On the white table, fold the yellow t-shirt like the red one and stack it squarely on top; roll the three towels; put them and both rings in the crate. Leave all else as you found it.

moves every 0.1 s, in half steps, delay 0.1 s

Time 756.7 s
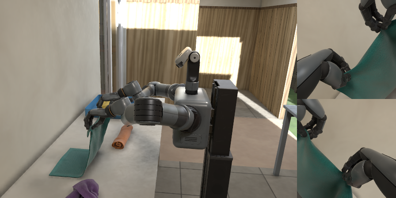C518 R440631591460591504410461482000t517543621i525559625m506557625r487551621e514618676 L434634548460591505584539463001t518456621i525439624m506438625r487445621e502577453

R500498500
hold
hold
R498498500 L498500500
R496498500 L494500501 B498500500
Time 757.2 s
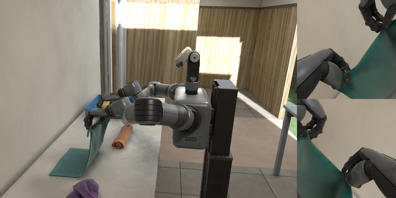C518 R440631590460591504410461482000t517543621i525559625m506557625r487551621e514618676 L434634548460591505584539463001t518456621i525439624m506438625r487445621e502577453

R494498501 L492498501 B497500500
R492498501e498492500 L492498499 B496500500
R490498501 L490498499 B494500500
R486500503 L486500501 B493500500
R484498504 L484498502 B492500500
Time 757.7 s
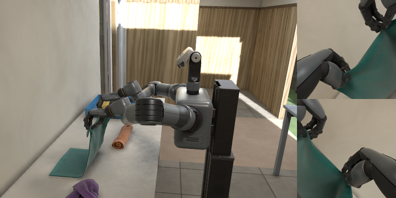C518 R440631590460591504410461482000t517543621i525559625m506557625r487551621e515617676 L434635548460591504584539463001t518456621i525439624m506438625r487445621e503577453

R480498504 L480498502 B491500500
R478498502 L478500502 B489500500
R478498502 L478500500 B489500500
R476498502 L476498500e491492511 B488500500
R472498503 L472498501 B487500500
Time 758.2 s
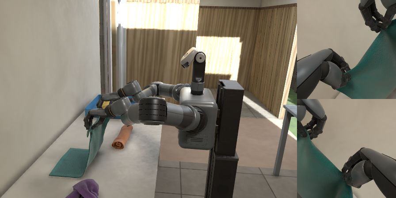C518 R440631590460591504410461482000t517543621i525559625m506557625r487551621e518618674 L434634548460591504584539463001t518456621i525439624m506438625r487445621e506577454

R470498505 L470500503 B486500499
R470498505 L470500503 B485500499
R468496503 L468498501 B484500499
R468496503 L468498501 B484500500
R466498506 L466500502 B484500500
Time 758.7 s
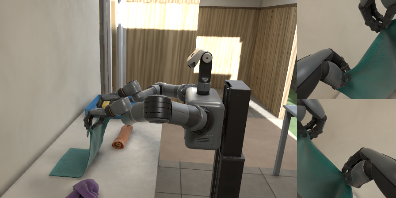C518 R440631591460591505410461482000t517543621i525559625m506557625r487551621e524618672 L434634549460591504584539463001t518456621i525439624m506438625r487445621e510576457

R466498506 L464500504 B483500500
R464498504 L464500504 B483500500
R466498506 L466498502 B483500500
R466498506 L466498502 B483500500
R464498504 L464500502e486496520 B483500500
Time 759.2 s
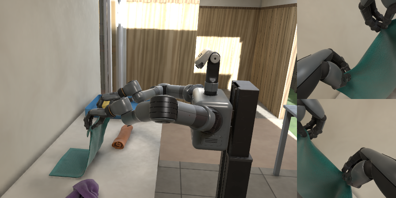C518 R440631591460591505410461482000t517543621i525559625m506557625r487551621e529619668 L434634549460591505584539463001t518456621i525439624m506438625r487445621e515577459

R466498506e487492489 L466500502 B483500500
R466498506 L466498502 B484500499
R466498506 L466498502 B484500499
R468498505 L466498504 B485500500
R470498505 L468500501 B485500500
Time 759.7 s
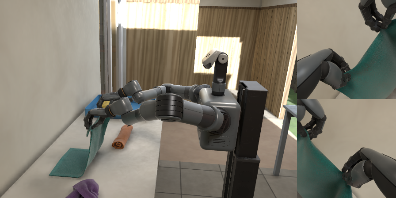C518 R440631591460591505410461482000t517543621i525559625m506557625r487551621e535618664 L434634549460591505584539463001t518456621i525439624m506438625r487445621e520577462

R470498503 L470500501 B486500500
R472498503 L474500501 B486500500
R474498505 L474500501 B487500500
R476498505 L476500501 B489500500
R478498504 L478498500 B490500500
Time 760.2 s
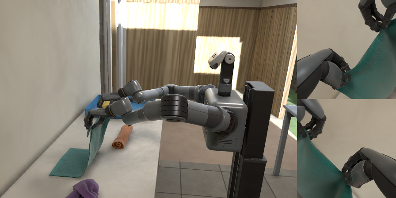C518 R440631591460591505410461482000t517543621i525559625m506557625r487551621e540618660 L434635549460591505584539463001t518456621i525439624m506438625r487445621e525578465

R480500504 L480500500 B491500500
R482498504 L482500500 B492500499
R486496503 L486498500 B493500499
R488498503 L488498499 B494500500
R490498503 L490500499 B496500500
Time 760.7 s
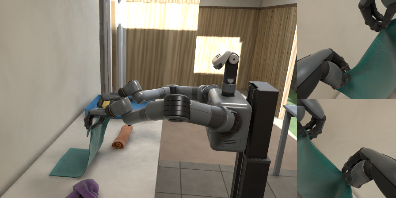C518 R440631591460591505410461482000t517543621i525559625m506557625r487551621e543618658 L434634549460591505584539463001t518456621i525439624m506438625r487445621e528579467

L492500499 B497500500
R496498502 L494500499
hold
R498498502
hold
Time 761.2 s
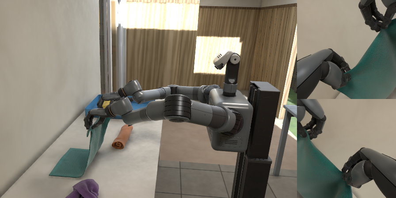C518 R440631591460591505410461482000t517543621i525559625m506557625r487551621e544618657 L434634549460591505584539463001t518456621i525439624m506438625r487445621e528579468

hold
hold
R500500500 L500500500
hold
hold
R516512500500500498500 L514512498500500498500
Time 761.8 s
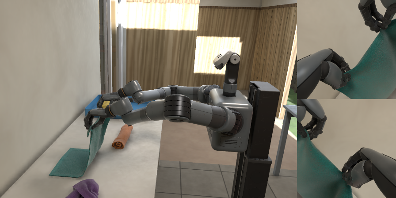C518 R440632591460591505410461482000t517543621i525559625m506557625r487551621e543618657 L434635549460591505584539463001t518456621i525439624m506438625r487445621e528579468

R536530498500500496500 L536530494500500496500
R548542497500500496500 L548542493500500496500
R552546494499500494500 L549544493499500494500
R550546495499500494500 L549546493499500494500
R550546497499500494500 L548546493499498494500e508508483
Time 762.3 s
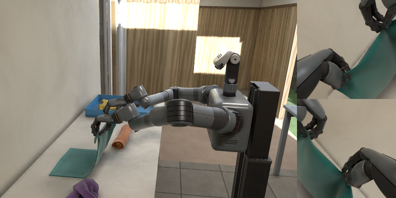C518 R450641590463593504408464482000t517543621i525559625m506557625r487551621e548622661 L444644548463593505586536463001t518456621i525439624m506438625r487445621e530582464

R550546497499500494500 L549548493497498494500
R550546495499500494500 L549546493497500494500
R550546495499500494500e522514514 L549546493499500494500
R550548495499498494500e524510516 L548546493499500494500
R548546497501498494500 L546544493499500494500
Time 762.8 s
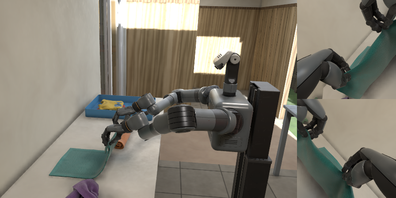C518 R464653588467594503407468482000t517543621i525559625m506557624r487551621e554627665 L457656547468595504587532463001t518456621i525439624m506438625r487445621e532586459

R544542497499500494500 L542542493499500494500
R540542496499500492500 L538540494499500492500
R538542496499500492500 L536538494
R538540498499500494500 L536538494497498494500e500508496
R540540498501500494500 L538538496497500494500e500508496
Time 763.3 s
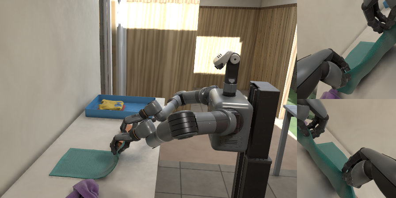C518 R474664587472596502405473482000t517543621i525559625m506557624r487551621e560631668 L467666545472596503589527463001t518456621i525439624m506438625r487445621e532590456

R540542498501500494500 L538538496499500494500e500512498
R540540498499500494500 L538540496499500494500
R540540496499500494500 L538540494499500494500
R540542496499500494500 L538538494499500494500
R534538496499500494500 L532534495499500494500
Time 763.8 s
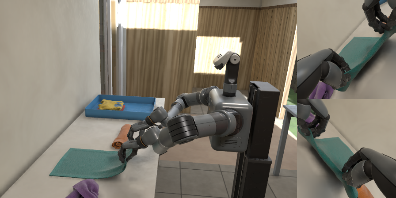C518 R486676586478597502404478483000t517543621i525559625m506557624r487551621e565636669 L478677544478597503590522463001t518456621i525439624m506438625r487445621e532594455

R526530499 L526528497
R522526500e510504503 L522524498500500496500
R522526498500500498500 L520522498
R522524498500500496500 L520522496498500498500
R522524498 L520522496498500498500
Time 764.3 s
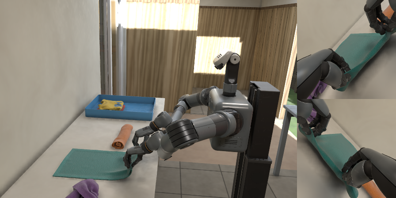C518 R493683585480598502403481483000t517543621i525559625m506557624r487551621e569639670 L485684543481598502591519463001t518456621i525439624m506438625r487445621e532598455

R522524498502500498500 L520522496500500496500
R522526498502500496500 L520522496e498508502
R514518498 L514516496
R506508501
hold
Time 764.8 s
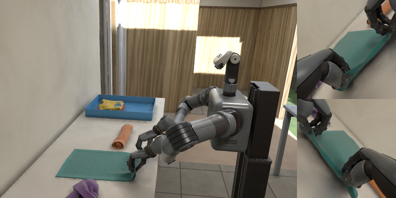C518 R498688585483598502403483483000t517543621i525559625m506557624r487551621e571641670 L490689543482598502591517463001t518456621i525439624m506438625r487445621e532601455

L498500500
hold
hold
R486496502500498502500 L494492499500498502500
R474490503501496506500 L488486499500496504500
R470488505501496508500 L484482502499496506500
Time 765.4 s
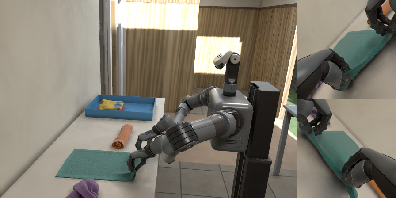C518 R497688585482598502403482482000t517543621i525559625m506557624r487551621e571641670 L489688543482598502591518463001t518456621i525439624m506438625r487445621e532601455

R470488505501496506500 L484482502499498506500
R468488505501496506500 L484482502501498506500
R468488503501498506500 L484484500501496508500
R468494503501498508500 L482492500501498508500
R468500503501498510500 L480502500501500508500t504475487
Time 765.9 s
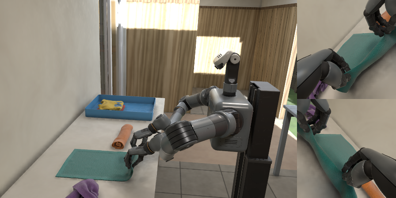C518 R489685586476597502405477479000t517543621i525559625m506557624r487551621e569640669 L485684543476597502591524466001t518456621i525439624m506438625r487445621e532600455

R468504503501500510500e493506495 L478506500499500510500
R468506503501500510500e491504493 L478506502499500510500e491508509
R466506504501500510500e493506493 L476506501501500510500e493508509
R466506504501500510500e493508493 L476506501501500510500e493510507
R468506503499500510500 L478508500501500510500e494512505
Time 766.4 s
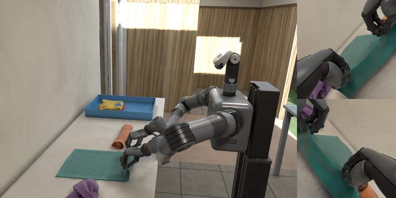C518 R480687586468595503407469479000t517543621i525559625m506557625r487551621e568642667 L478685544467594502589532466001t518456621i525439624m506438625r487445621e530602457

R470506503499500510500 L480508500501500508500
R484512502501500508500 L490514499501500506500
R498518502 L502518500501500506500
R506522501500500504500 L510522499
R506522499500500504500 L510522497500500502500
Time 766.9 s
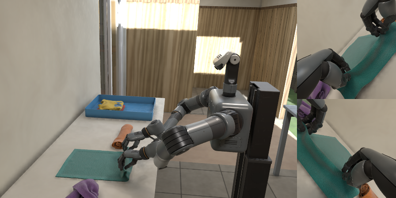C518 R476690587462592503409463479000t517543621i525559625m506557625r487551621e567645666 L476689544461592503586537466001t518456621i525439624m506438625r487445621e529606458

R506524499500500504500 L510522497500500504500
R506522501 L508522497
R500514502500500498500t503518492i499484494m500493497r500503500 L502516500500500498500t502483492i499515494m500509496r500498500
R492504501499500494500t501502499i500494498m500500499r499508500 L494506501499500494500t500499499i500506498m500504498r500495500
Rt500490502i500502499m500504500 L494500499499500494500t499511502i500499500m500500499r499493500
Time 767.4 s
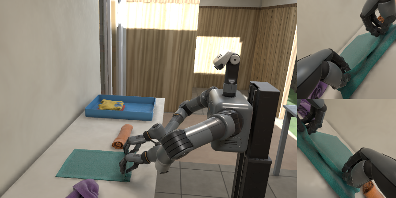C518 R477695586461592502410462479000t517543621i525559625m506558625r487553621e570648665 L477693544461592503586538466001t518456621i525439624m506438625r487444621e528610458

R494500501i500500499m500501500 L496498498t499513503
R494498501502500496500t499484502i501506500m500506500r499508500 L496496500500500496500t500518502i501492500m500493500r499492500
R492494501499500492500t500486501i501510500m500509500r499509500 L494496503499500494500t500513501i501492500m500492500r499492500
Rt500491500i501508500r499509500 L494496501499500494500t500507500
R498496500500500498500t500500501i500501500m500501500r500502500 Lt500501500i500498500m500498500r500498500e494486505
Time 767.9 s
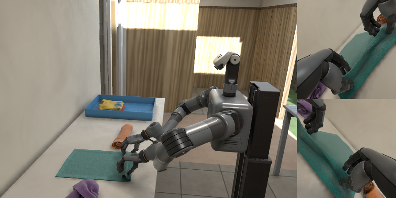C518 R476694587466594502408467479024t517526624i525567624m506566625r486566621e567647665 L476693544465594503588533466027t517476624i525432624m506432624r486432621e528609459

R500490498499500494500t500498500i500502500m500503500r500504500 L498490500499500494500t500501500i500498500m500498500r500498500
R498480498499500490500i500503500 L496482500499500490500t500502500i500497500m500497500r500497500
R498476500501500488500t500496499i500504500m500504500r500504500 L494476501499500488500
R498474500501500488500t500499500i500502500r500501500e481470506 L496476500499500488500t500503500i500497500m500497500r500497500
R498476500499500488500t500497500i500502500m500503500r500502500 L496476500499500488500
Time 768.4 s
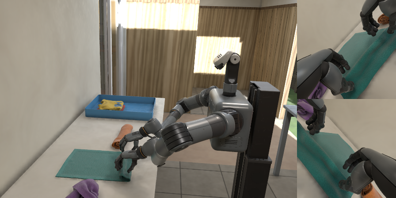C518 R475690587473596502406474479032t517523623i526571624m506571625r485571621e565643665 L475689544473596502590526466033t517478623i526428624m506429624r485428621e528603459

R500476500499500488500t500497500i500503500m500503500r500503500 L498476500501500488500t500503500i500497500m500497500r500497500
R514480500499500488500t500496500i500504500m500504500r500504500 L509480505501500488500t500503500i500497500m500497500r500497500
R528484503499500490500t500498500i500502500m500502500 L519484510499500490500t500503500
R535488504499500492500t500495500i500504500m500504500r500504500 L523486512499500492500t500504500i500497500m500496500r500496500
R533490504499500492500t500496500 L523488512499500492500
